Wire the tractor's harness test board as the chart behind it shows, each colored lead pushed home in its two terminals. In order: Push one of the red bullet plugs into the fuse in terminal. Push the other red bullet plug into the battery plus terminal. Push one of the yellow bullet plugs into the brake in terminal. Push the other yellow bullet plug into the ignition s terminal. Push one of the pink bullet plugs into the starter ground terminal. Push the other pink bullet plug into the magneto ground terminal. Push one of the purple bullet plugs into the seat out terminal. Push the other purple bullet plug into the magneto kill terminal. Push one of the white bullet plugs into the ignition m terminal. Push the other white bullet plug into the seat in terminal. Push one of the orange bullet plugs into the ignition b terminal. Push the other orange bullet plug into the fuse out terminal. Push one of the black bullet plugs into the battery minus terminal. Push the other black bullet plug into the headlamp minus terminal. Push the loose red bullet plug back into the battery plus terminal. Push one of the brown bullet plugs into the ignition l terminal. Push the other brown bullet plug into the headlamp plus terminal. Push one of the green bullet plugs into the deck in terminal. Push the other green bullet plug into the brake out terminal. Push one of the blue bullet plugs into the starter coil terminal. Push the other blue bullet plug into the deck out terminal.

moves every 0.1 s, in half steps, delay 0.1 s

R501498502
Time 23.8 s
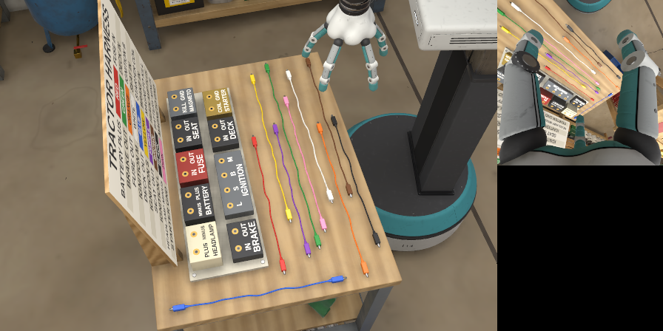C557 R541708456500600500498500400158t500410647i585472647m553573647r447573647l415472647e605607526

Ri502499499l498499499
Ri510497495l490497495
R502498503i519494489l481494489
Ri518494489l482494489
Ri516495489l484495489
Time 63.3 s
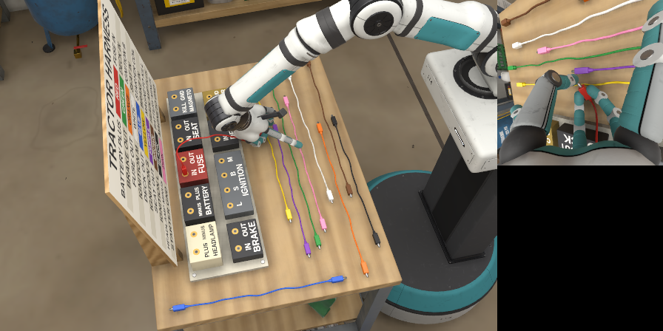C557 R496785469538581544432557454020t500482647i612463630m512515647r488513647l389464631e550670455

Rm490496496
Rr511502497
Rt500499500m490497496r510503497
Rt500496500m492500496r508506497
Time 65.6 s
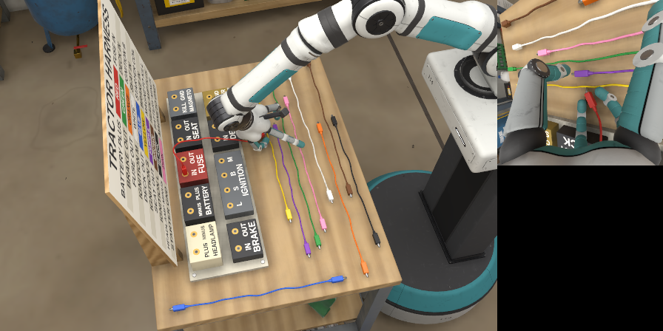C557 R497785470538581544433557453059t500462647i612463630m522527647r479534647l388464630e551670455

R484484494m505509502r489506500
R483478492m503507501r492506500
R488480493m497499499
R488480493m496496498r498504500
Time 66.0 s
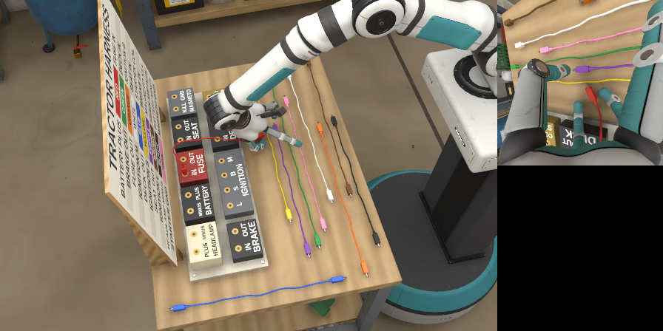C557 R494781468538582544432557453069t500462647i612463630m527536649r470533647l388464630e551669454

R495486496m496495498r500503500
R497492499r502501500
Rr504500500
Rr505499499
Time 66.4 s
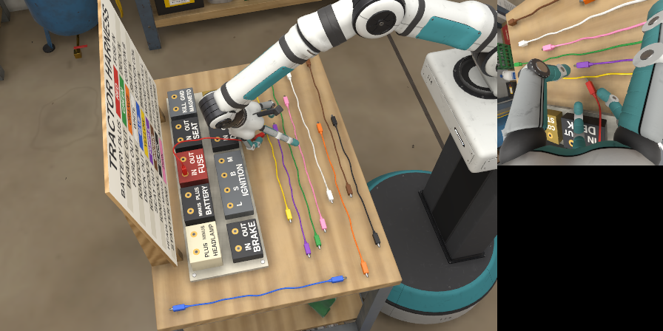C557 R492779467538581544432557453066t500462647i612463630m523531647r471535647l388464630e551669454

Rr505498499
Rr504497499
Rt500501500m499500500r501500500l499499499
R502496503497500499500t500505500m497497500r502498500
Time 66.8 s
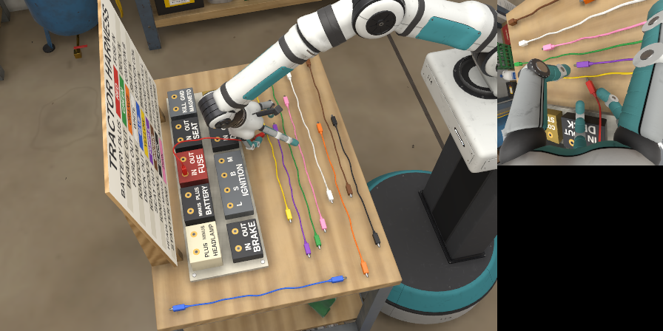C557 R493779467538581544432557453062t500462647i612463630m523531647r476533646l388464630e551669454

R502494503492500498500m495494500r503495500
R501492504489500498500t500505500r505492500l499500499
R499492503488500496500t500505500r506491500
R499494503488500496500t500505500m497496500r503496500
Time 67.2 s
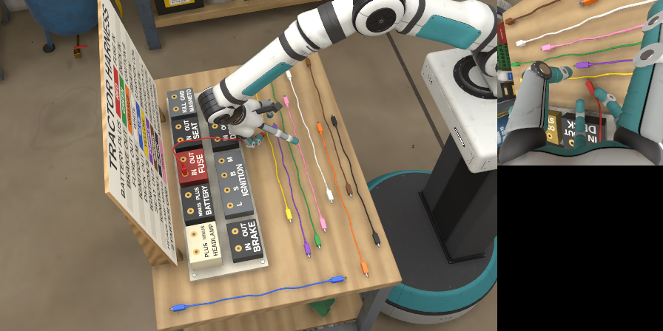C557 R493778468539583539433555450050t500467647i612463630m519526647r479528646l388463630e551668456

R502498506489498498500r503496500
R503500505t500505498m497496499r503497499l499500499
R502500503497500499500t500501500m500499500r501500500
R501500502r501499500l498499498
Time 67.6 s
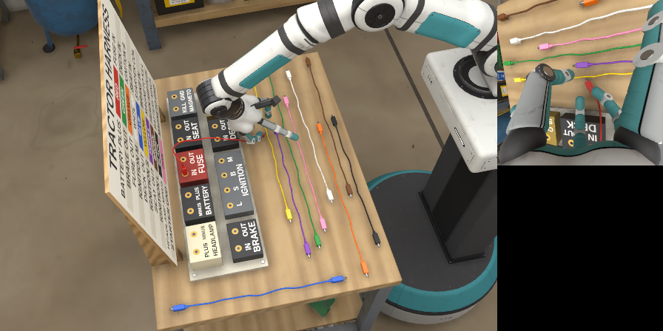C557 R493778468540585534434553446039t500473646i612463630m516522646r483523646l389464631e551668457

hold
hold
R502502499500502500500l499500499
R502508496500504500500
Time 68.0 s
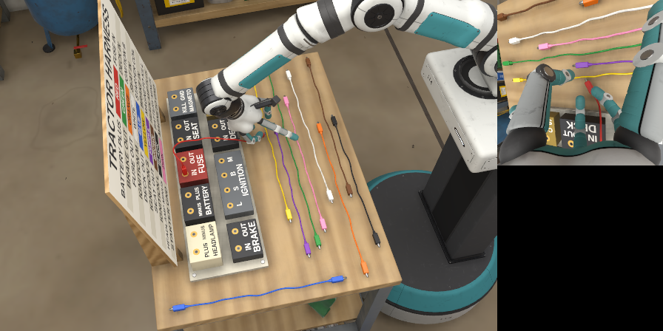C557 R492778468541585534434553446040t500472647i612463630m517522647r484523646l387463629e551668458

R502518496
R502526499l499499498
R500526500l498499498
R501522502500500500500l497499497
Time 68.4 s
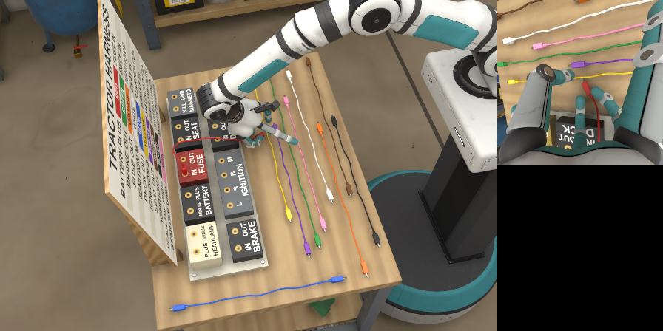C557 R493783467541585533433553447038t500472647i612463630m517522647r484520646l390464631e550671457

R502524503r499505501l498499498
R502524503r498508502l498500498
Rr498511503
Rr497514504
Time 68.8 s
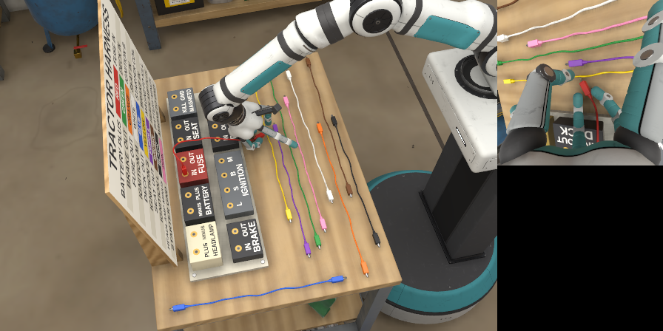C557 R492784467538587533431550447035t500472647i612463630m517522647r485513644l389464631e550670457

Rr496515504l497499497
Rr496517503
Rt500502500m499499500r502509503l498499498
R502520503t500505500m497496500r504502502
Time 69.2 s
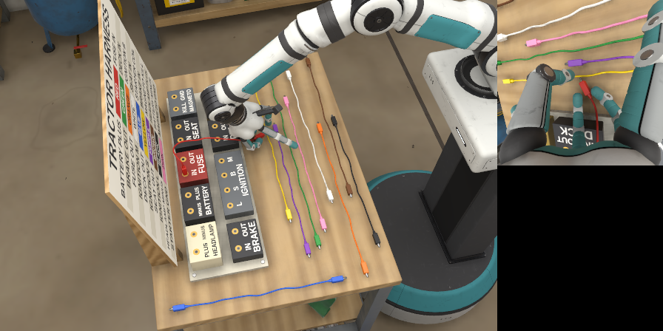C557 R492784467537587533431549447036t500472647i612463630m517522647r484515645l388464630e550670457

R502522503t500505500
R502522503t500505500m497496500r504502501
Rt500505500m497496500
R508520504t500503499m498498499r503504500
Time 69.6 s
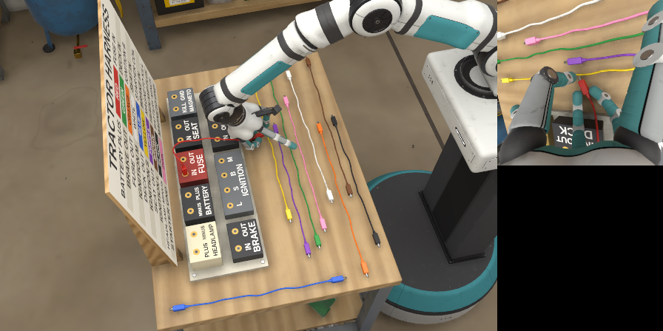C557 R491785467537587533431549447024t500478647i612463630m514519647r487508645l389464631e550671457

R511520505t500509496i496501503m495494496r506501498l501500501
R511520505t500501500i501500499m499499500r499508502l498499498
Rt500499501i501500499r498510503
Rr497512504l498500498
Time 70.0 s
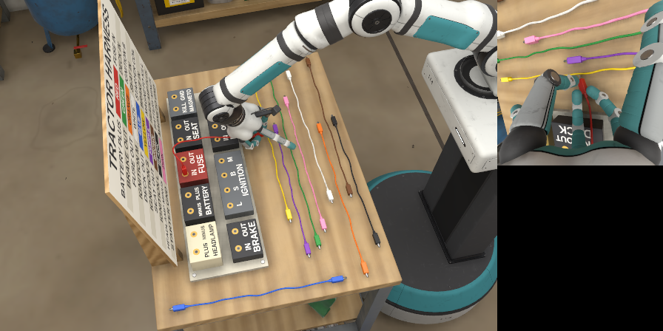C557 R491785467537587533431549447016t500483645i611464631m511515645r488506643l388464630e550671457

Rm500500501r498513505
Rr499514504
Rr500515504
Rr501515503
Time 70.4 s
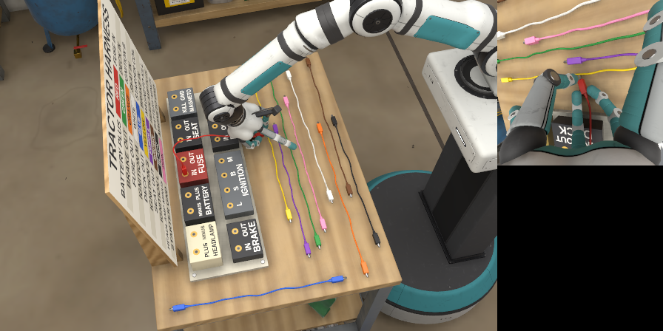C557 R491785467537587533431549447022t500481646i612464629m512516647r486509646l387464629e550671457

Rr501516503
Rr502516503
Rr502516503
Rr503517503
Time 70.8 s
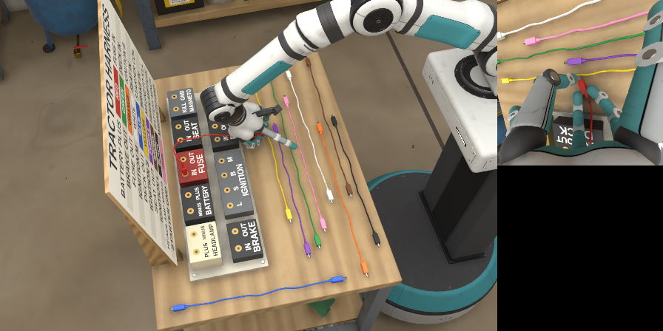C557 R492785467537587533431549447022t500481647i612464629m512516647r486512646l387464629e550670457

Rr503517502
Rt500501500m499499499r504510501
R507518503t500503499m497497498r504502499l501500501
R506514501t500507497i496501503m495494497r506497498l504501504
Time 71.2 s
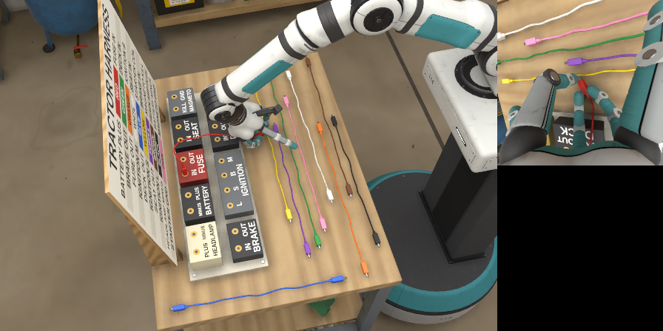C557 R492785467536587532430549447022t500481647i612464629m512516647r487513646l387464629e550670457

R506508501t500511494i494502505m493491494r508493495l506502505
R507498503i494502505m493492495r508495496l506502505
R509486503t500495503i503499498m500503501r501506502l497499497
R507472503m499506503r500508503l495498495
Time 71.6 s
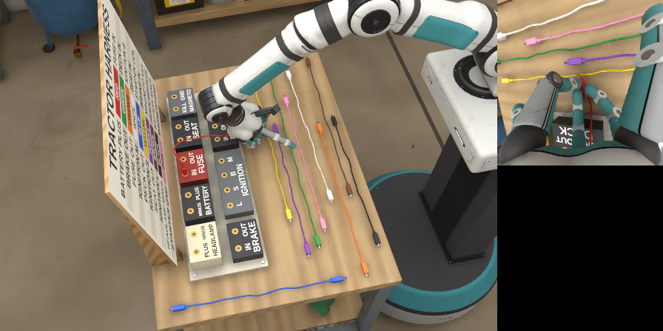C557 R492784467540586533432552447008t500492641i607465634m511509644r489507644l393465634e550671457

R504466502i505498496m499507503r500509504
R502468503r502506502
R501476502r502504501
R501482502m500499500r502500500
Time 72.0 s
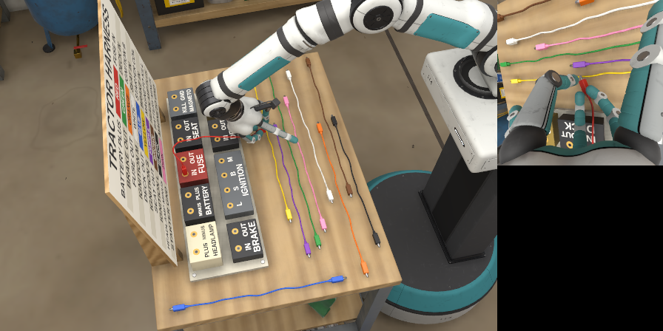C557 R492778467541585533434553447022t500483647i613463629m510516647r489517648l388464629e551668457

R501488502m500498499r501498499
Rr500497499
hold
hold
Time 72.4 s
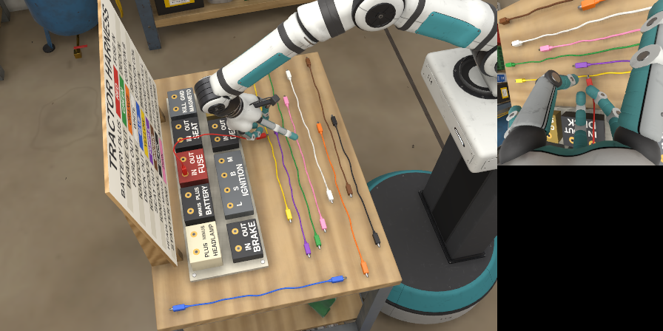C557 R492776467542585533434553447020t500482647i613463629m510515647r490515647l388463629e551667457

hold
R503498501
R503500501
hold
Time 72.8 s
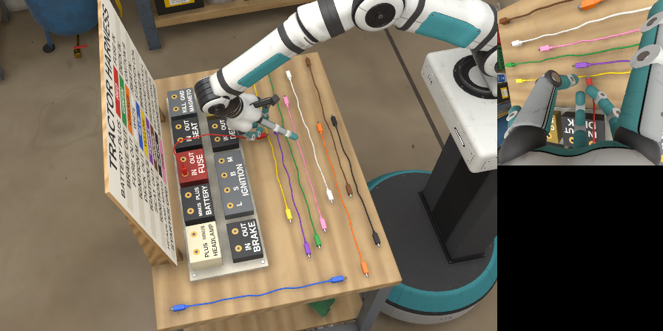C557 R492776467542585533434553447020t500482647i613463629m510515647r490515647l388463629e551667457

hold
hold
R498500501498512504500t500497500m502502500r498502499
R497502499496522505500t500494500m504505500r496505499
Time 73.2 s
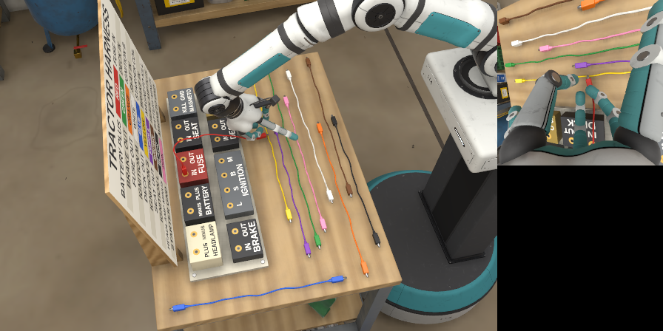C557 R492776467542586530430552451022t500481647i613463629m511515647r489515647l387463629e551667458

R497504502494526506500t500491500m506508500r494507500
R497506502496528508500t500492500r495507500
R498504501496530508500
R500504500496528508500
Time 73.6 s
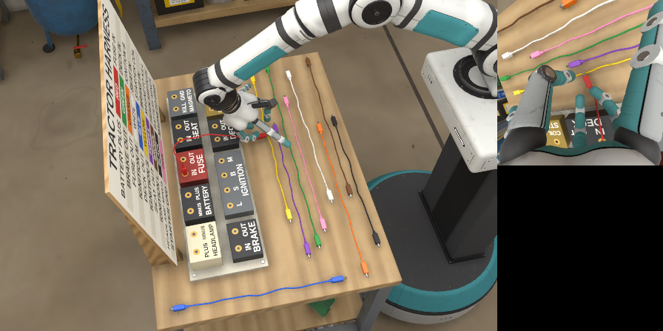C557 R491778466543588519419547464039t500473647i613463629m516522647r484522646l387463629e551668461

R501504502496522508500
R501506502497516507500
R501504502499510503500
R501502502
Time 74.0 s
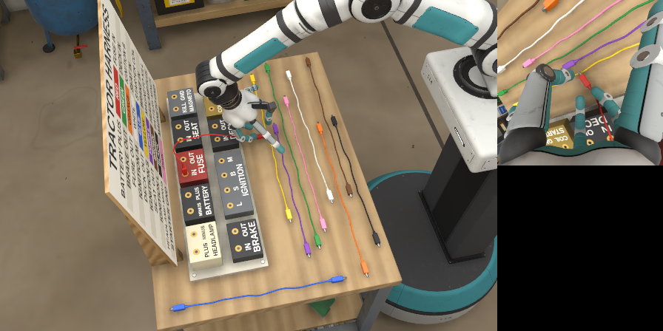C557 R491779466541590512413543474040t500472647i613463629m517523647r484523646l387463629e551667463

hold
hold
hold
R514502503499502503500
R524508503498504504500
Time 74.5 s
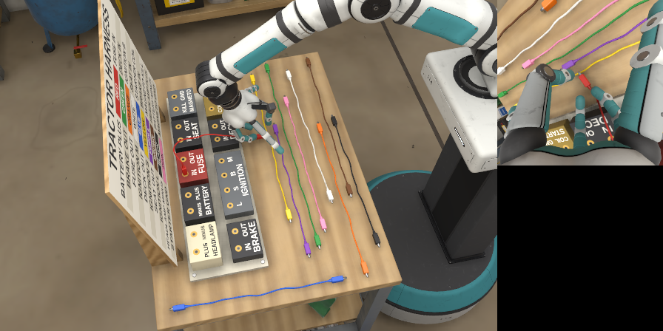C557 R491780466541590512413543475040t500472647i613463629m517523647r484523646l387463629e551666463

R522516504
R512524504
R506526501
R503522501
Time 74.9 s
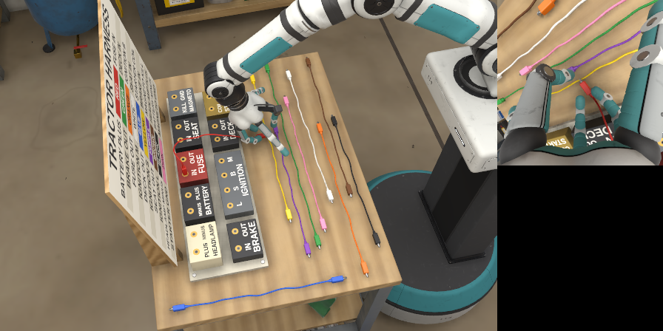C557 R495785466540591511412541476040t500472647i613463629m517523647r484523646l387463629e551666464

R501516502
R501510502
hold
hold
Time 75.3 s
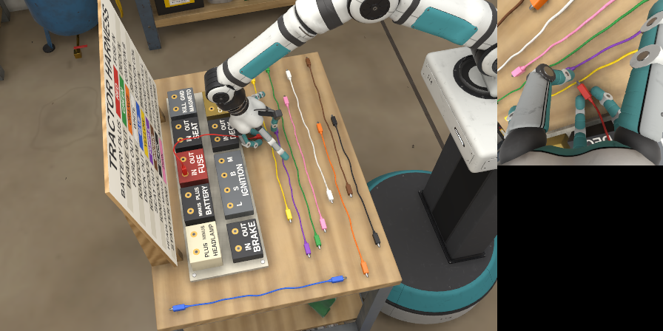C557 R494787466540591511412541476039t500472647i613463629m517521646r484522646l387463629e551668464

R504502502t500502500m499500501r500500501
R504504502t500505500m497498501r502498501
Rt500505500m497498501r502498501
R503506501t500505500m497497501r502498501
Rt500505500m497497501r502498501
Rr503498501
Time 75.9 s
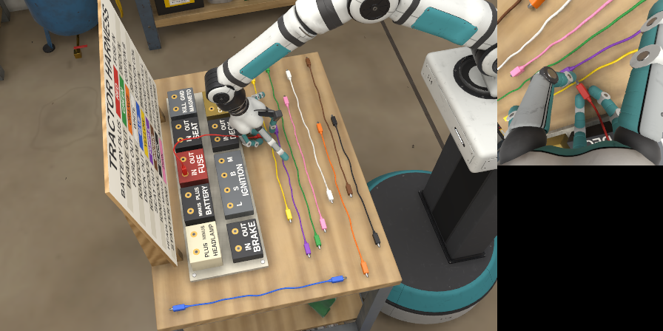C557 R494788466539591511412541476028t500478647i613463629m513516646r486517646l387463629e550668464

Rt500502499m499500500r501501500
Rt500507495i498501502m496496496r504497497l502501502
Rt500501500i500501500m499501500r502500501l499500500
R504500502t500499501i500500499m499502501
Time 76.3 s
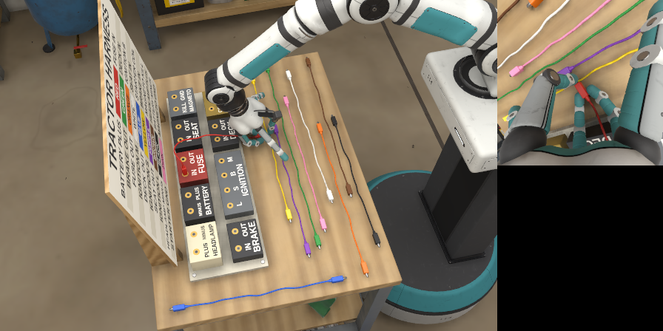C557 R494788466540591511412541476020t500484644i612463630m512513645r487515645l388464629e550668463

Ri501500499r502502503l499500500
Ri501499499m498503502r502502502
Rm497503501
Rr502503501
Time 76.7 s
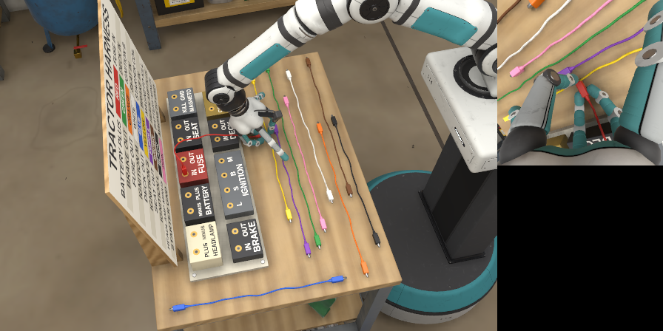C557 R494788466540591511412541476022t500481646i613463629m513514647r488514647l387464629e550668464

Rm497504501
hold
Rm496504500r503504500
hold
Rt500501500m497502500r503502500
Rt500502499m497499499r503499499l501500500
R503498501t500507497i497501503m494495497r506495497l503501502
R504490502t500511494i494502505m491491494r509491494l506502505
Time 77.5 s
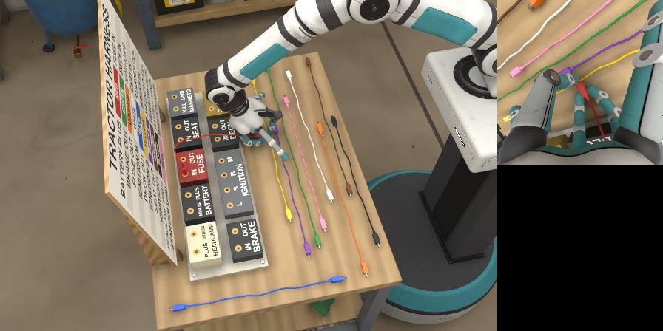C557 R494788466540591511412541476021t500482646i613463629m513514646r488514646l388464630e550668463

R502480503t500512493i494502505m490490493r510490493l506502505
R501472502t500507496i494502505m491493494r509492494l506502505
R503468501t500491506i505499495m499505502r501505502l495498496
R503468501t500488507i506498495m499506503r501506502l494498495
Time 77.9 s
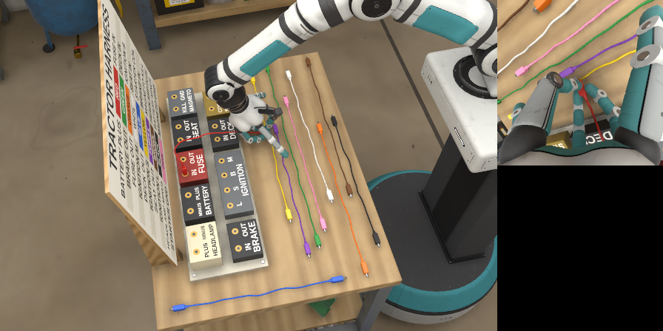C557 R495783466540591511412541476010t500491641i606465635m512509644r488509645l394466635e552665464

R501470502t500487507m499507503r502507502l494498495
R501476502t500496502m497505501
R501482502t500501499m496503500r504502500
R501488502
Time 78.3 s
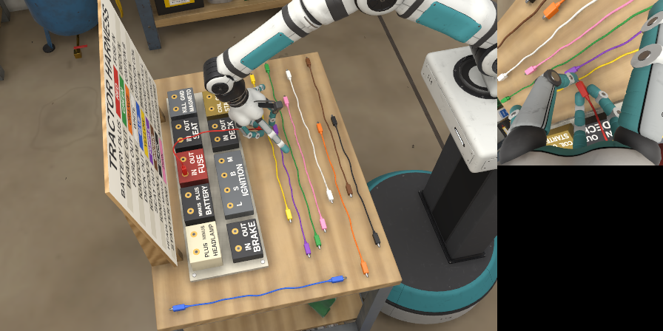C557 R495778466540591511412541476025t500479648i613463629m513516648r487516648l388464630e554662464

Rt500502499m496500499
Rm495499499r505499499
Rt500501500m495498498r505498498
hold
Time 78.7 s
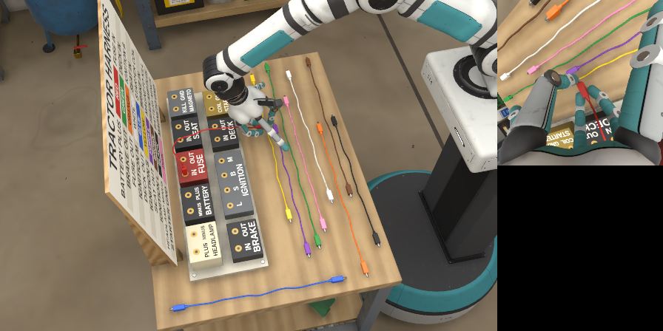C557 R495777466540591511412541476024t500482647i613463629m512517648r488517648l387464629e554662464

Rm495498497r506497497
R502498499499502503500m494497497r506497497
R497484492497504509500r507497497
R492466484495504518500r507497497
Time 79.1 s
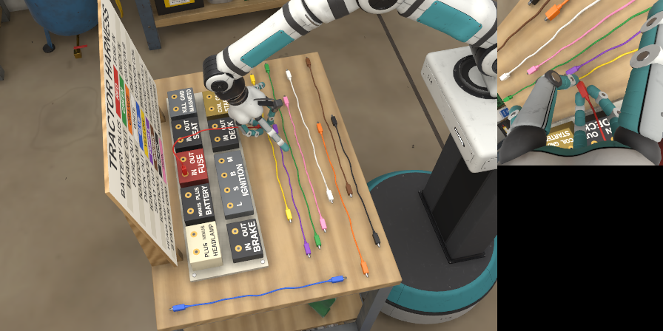C557 R494777466539592510411540476022t500483647i613463629m512516647r488516647l387464629e555660464

R480452470494504523500r507497497
R468448452495506525500m493498498r507497497
R459448439495506525500r507497497
R456452435495506525500m492498497r508497497
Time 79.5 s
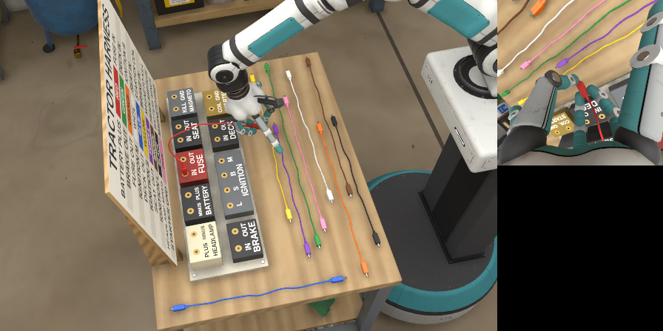C557 R488767457522597505405523479021t500483647i613463629m512515647r488515647l387464629e562652461

R455454434494506523500m492498497
R455456434494506523500
R454458432494506526500m492498497r509497496
R454458432494506526500
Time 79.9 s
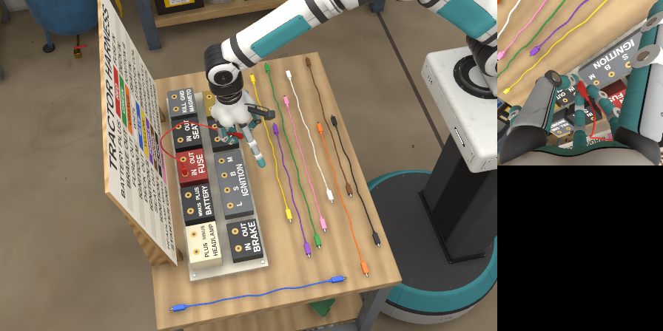C557 R477757442504600501402505483020t500483647i613463629m512514647r488514647l387464629e565649456

R454460432495506525500
R452464433495506525500m491498497
R451468432496506527500r509498497
R450470433498506526500r510498497
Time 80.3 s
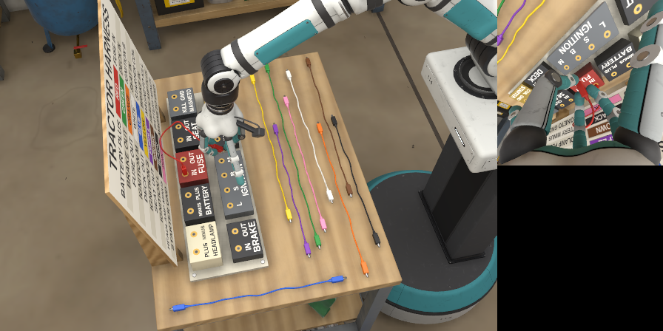C557 R466749427485599498402485488020t500483647i613463629m512514647r488514646l387464629e566649450

R447486437497506524500
R448510444496506527500m490499497
R459544465496506527500r510499496
R476572485498506526500
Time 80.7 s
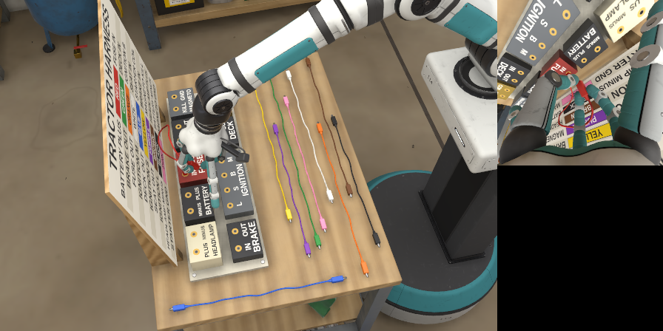C557 R453749413467594498406467493020t500483647i613463629m512514647r488514647l387464629e564653445

R488578501498506526500r511499496
R496568505499506527500m489499496
R502546506500504524500
R504526502498502518500
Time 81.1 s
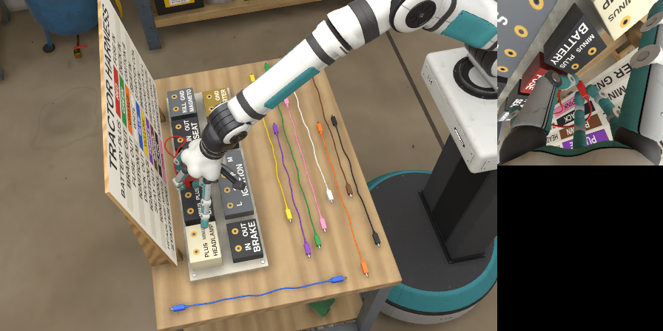C557 R450765412450587499414450497020t500483647i613463629m512514647r489514647l387464629e563656443

R504512502498502511500r512499496
Rm488499496
R502500503r512500496
hold
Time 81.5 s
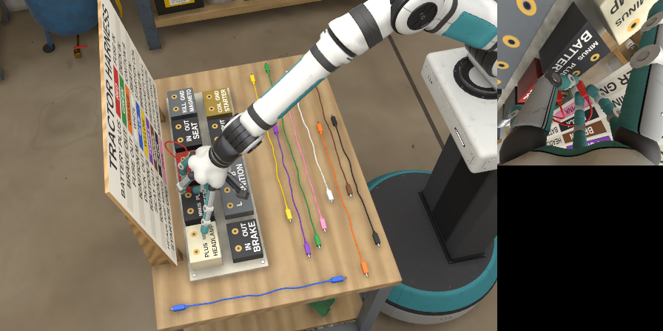C557 R450767412444583499417444499020t500483647i613463629m511514647r489514647l387464629e563656442

hold
hold
Rr513499496
Rm487500496
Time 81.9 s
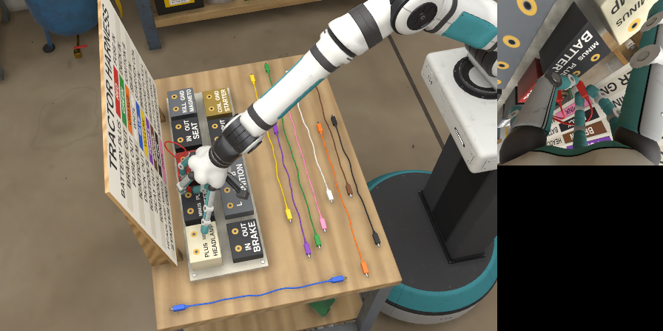C557 R450767412444583499417444498020t500483647i613463629m511514647r489514647l387464629e563656442

R502496503
hold
Rm487499496r514499495
hold
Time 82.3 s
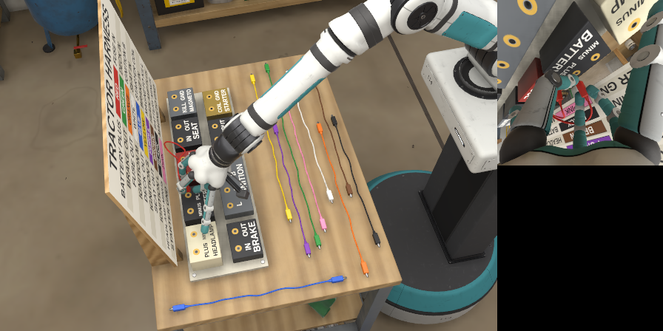C557 R450767412444583499417444498021t500483647i613463629m511515647r488515647l387464629e563656442

hold
R494506502r514498495
R487512499m486498495
R492512498
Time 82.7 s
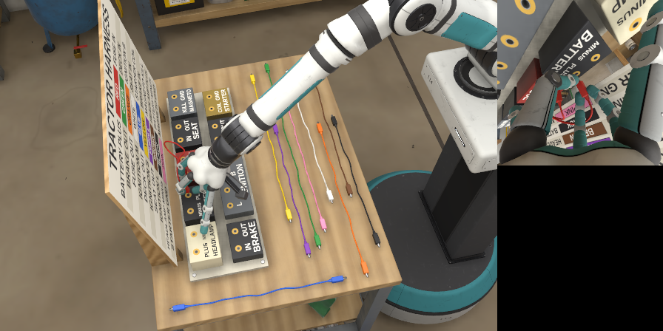C557 R448769411444583499417444498021t500483647i613463629m511515647r489515647l387464629e561658442

R500508500
R501504502m486498494r515498494
R502504503
R505502504m485497494
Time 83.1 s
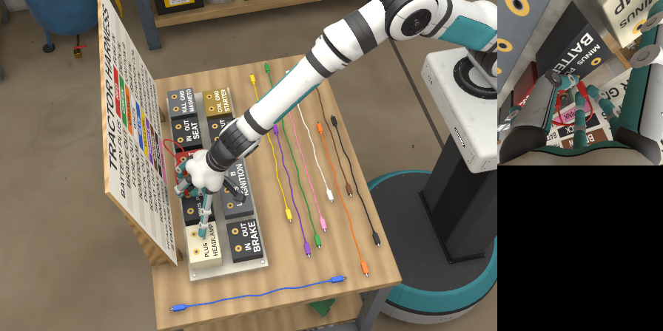C557 R448770411444583499417444498021t500483647i613463629m511515647r489515647l387464629e561659442

R508498504501500497500r515497494
R507496503501500487500
R505494504500500476500r516497494
R505494504500500468500
